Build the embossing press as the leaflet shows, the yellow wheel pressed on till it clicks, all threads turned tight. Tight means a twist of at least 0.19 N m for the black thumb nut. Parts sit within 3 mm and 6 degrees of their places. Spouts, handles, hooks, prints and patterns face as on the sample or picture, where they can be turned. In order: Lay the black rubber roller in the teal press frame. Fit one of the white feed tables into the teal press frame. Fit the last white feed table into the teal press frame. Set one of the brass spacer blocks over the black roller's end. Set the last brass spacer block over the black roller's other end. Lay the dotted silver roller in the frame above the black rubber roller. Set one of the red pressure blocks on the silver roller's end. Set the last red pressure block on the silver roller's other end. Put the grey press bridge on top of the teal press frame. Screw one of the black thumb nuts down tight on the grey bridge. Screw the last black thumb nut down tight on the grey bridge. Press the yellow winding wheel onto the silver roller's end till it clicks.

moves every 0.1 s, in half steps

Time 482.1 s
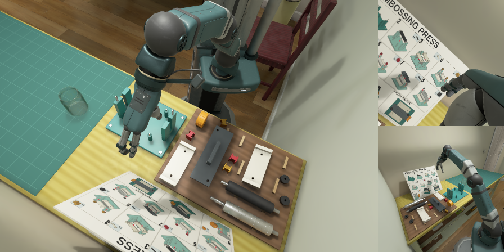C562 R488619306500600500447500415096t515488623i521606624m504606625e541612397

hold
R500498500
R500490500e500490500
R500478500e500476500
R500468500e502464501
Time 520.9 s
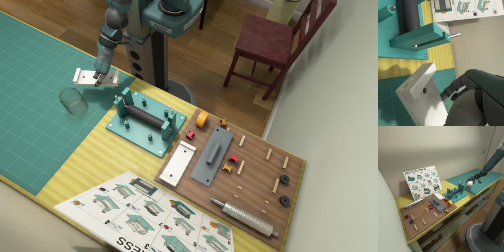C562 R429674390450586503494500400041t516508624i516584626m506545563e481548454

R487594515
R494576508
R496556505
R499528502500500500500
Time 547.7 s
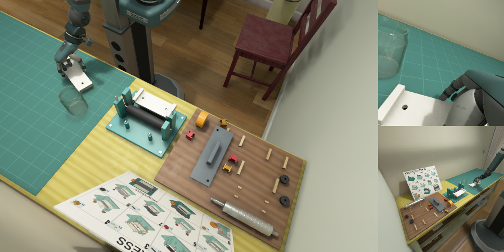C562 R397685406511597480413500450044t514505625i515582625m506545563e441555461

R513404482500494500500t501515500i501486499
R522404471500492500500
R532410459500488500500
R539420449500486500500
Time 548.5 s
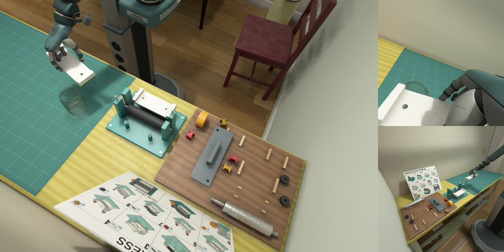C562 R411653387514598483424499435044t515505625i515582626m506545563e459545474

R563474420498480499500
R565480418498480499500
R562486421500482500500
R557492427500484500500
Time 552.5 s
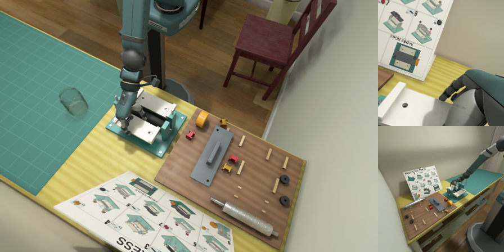C562 R471676340528593476438498422044t516504625i515582626m506545563e484560431

hold
hold
R502506501
R502514501
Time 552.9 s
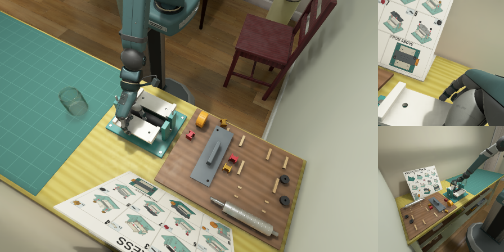C562 R471676340528593476438498422044t516504625i515582626m506545563e484560431

R502518501
R500514500
R500506500
hold
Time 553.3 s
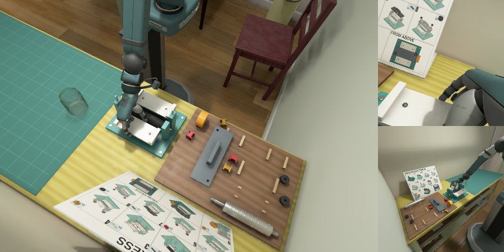C562 R471680340528593476438498422044t516504625i515582626m506545563e483562429

hold
R500500500t500507500i501493500
Rt500501500i500499500
Rt500498500i500502500
Rt500498500i500502500
hold
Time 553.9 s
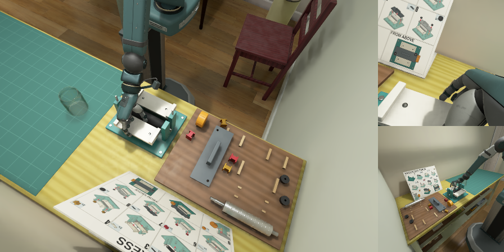C562 R471680340528593476438498422047t516502625i515584626m506545563e483562429

hold
Rt500499500
hold
R500494500
R500480500
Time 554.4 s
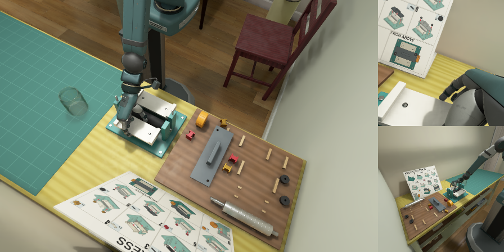C562 R471679340528593476438498422048t516502625i515585626m506545563e483562429

R499470502t500501500i500501500m500500501
R499468502t500503500i500505500m500499505
R502478501m500498507
Rm500499507
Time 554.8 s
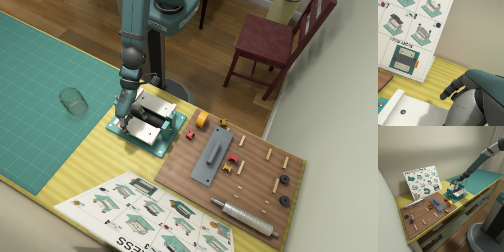C562 R471674340528593476438498422047t516504625i515588626m506543567e484559433

Rt499500500m500500506
Rm500501504
hold
Rt507512500i506486500m500497505
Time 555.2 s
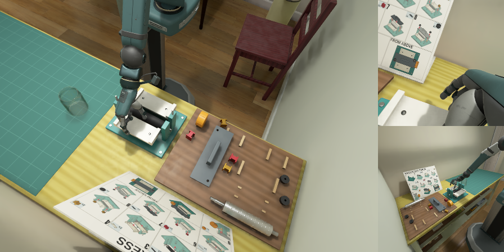C562 R471673340528593476438498422048t515504625i515589626m506544573e484559433

Rt507516500m500501509
Rm499504511
Rm499505511
Rm499506511
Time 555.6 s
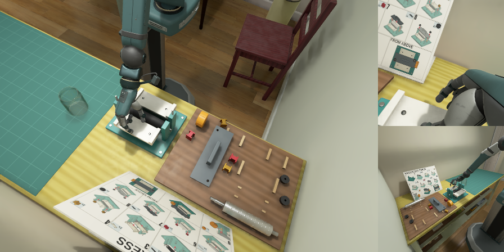C562 R471673340528593476438498422027t522519625i521576626m505546585e484559433

Rm500507511
Rm500509510
Rm500510510
Rm500508509
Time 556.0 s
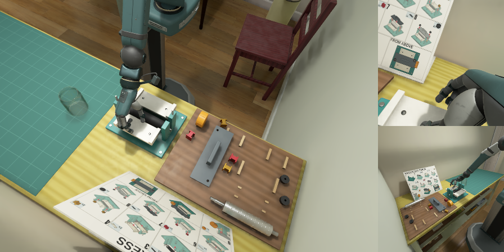C562 R471673340528593476438498422031t522520625i521576626m505555598e484559433

Rm499505507
Rm500503506
Rm500503506
Rm500503506
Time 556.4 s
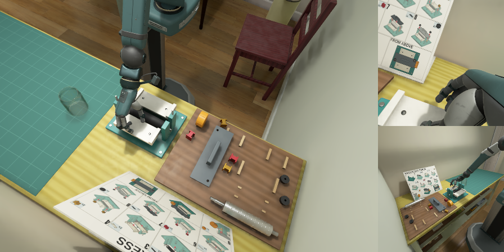C562 R471673340528593476438498422033t522520625i521576626m505561608e484559433

R501486498m500503505
R505464497502498501500m500503505
R519444493500490506500m500503505
R537434484500478513500m500503505
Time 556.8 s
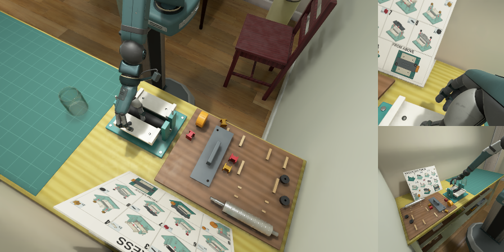C562 R473667339527593477440497420035t522520625i521576626m505565615e486556436

R552442479500470518500m500504505
R559460477502466520500m500504505
R563476475500466518500m499504504
R563488475499466520500m499505504
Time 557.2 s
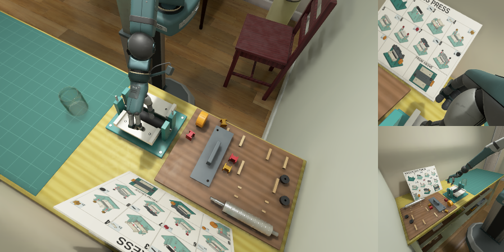C562 R483658335519597482461491409038t522520625i521576626m505570621e490554439

R563494475499466520500m500505504
R565498476499466520500
R565498476497466521500m500502502
R565500476496468520500
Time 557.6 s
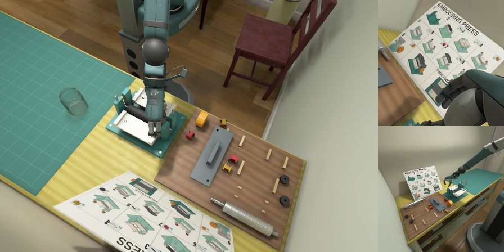C562 R496657330507599485486486402041t522520625i521576626m504575625e494555436

R565500476496468520500
R565500476496468520500
R565500476496468520500
R566500478495468522500
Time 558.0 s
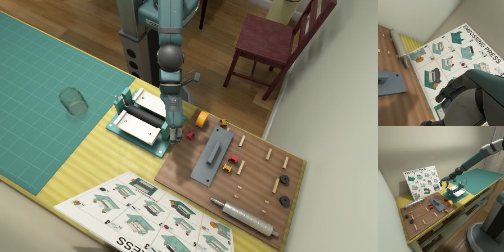C562 R508657325497598483511483402041t522520625i521576626m504575625e499558433

R566500478495466522500
R566500478495468522500
R566500478493468520500
R566500478492468522500
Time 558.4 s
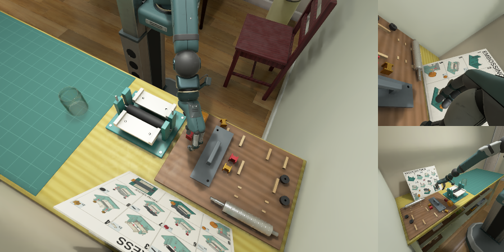C562 R521657320486596477537483409041t522520625i521576626m504575625e504561429

R566502478492468522500
R566502478492468522500
R568504479492468522500
R568508479492470522500
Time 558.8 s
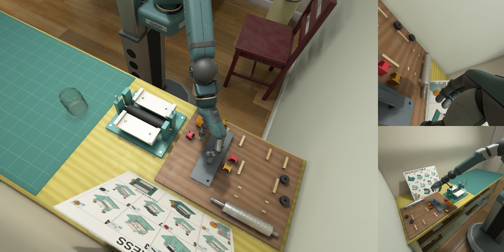C562 R534658315477592467559487421041t522520625i521576626m504575625e509565426

R566514478490470521500
R566520478489470522500
R569530478489470522500
R568544479489470522500
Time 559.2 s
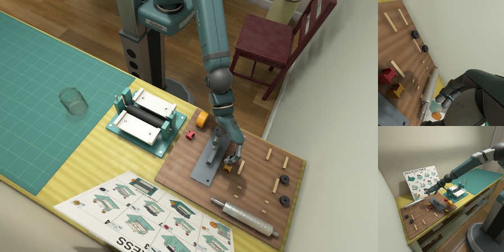C562 R547662309471585455577493436041t522520625i521576626m504575625e515572421

R561564481490472521500
R550584485491478516500
R533584489494486510500
R518568497496492505500
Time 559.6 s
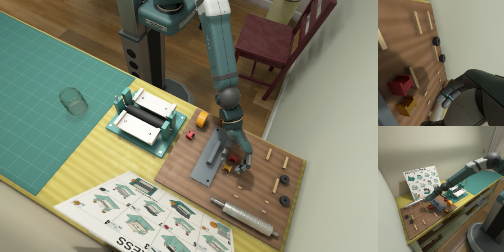C562 R557677305469578446586500450041t522520625i521576626m504575625e521584414

R507540501
R503518503
hold
hold
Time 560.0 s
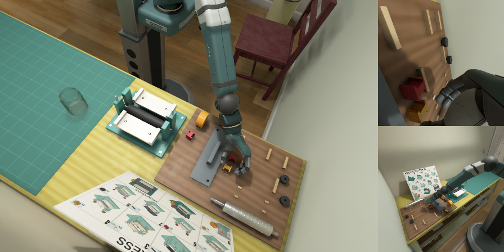C562 R558682305469577445587500451041t522520625i521576626m504575625e523587413

hold
R498512499
R498524499
R498530499
R498522499500500500500
